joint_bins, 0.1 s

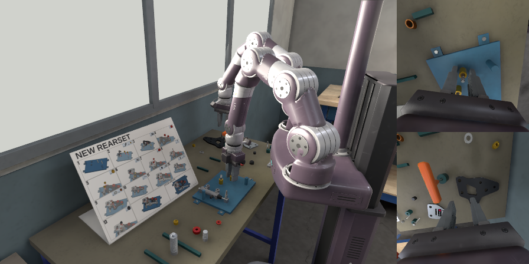R joints 33 27 22 96 0 34 76, 393 -408 118, 0 0 -100, 94 -34 0, 36. L joints -46 32 29 106 0 14 91, 295 -54 31, 0 0 -100, -70 71 1, 27. Torso joints 726. Base. Camera 204 871 623, 23 -89 -39, -97 -25 0

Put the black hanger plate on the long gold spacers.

133 131 128 126 140 131 113 105 128 124 127 130 128 131 128 73 128 128 128 128
